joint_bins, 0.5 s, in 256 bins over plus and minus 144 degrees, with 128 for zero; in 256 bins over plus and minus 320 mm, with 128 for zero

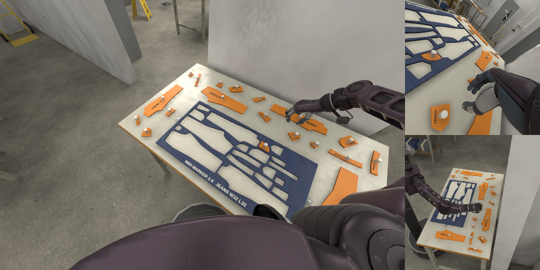R joints 94 81 -116 75 136 -55 -79, 430 -441 870, -1 1 -100, 62 79 0, 24, tips 12 21 105, 20 57 105, 5 58 105, -8 34 55, -18 33 50. Torso joints 640. Base. Camera 119 -14 1347, 53 -7 -85, -14 -99 0

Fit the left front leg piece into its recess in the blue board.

127 126 126 123 118 146 162 74 128 128 128 128 128 128 128 128 128 128 128 128 128 128 128 128 128 128 128
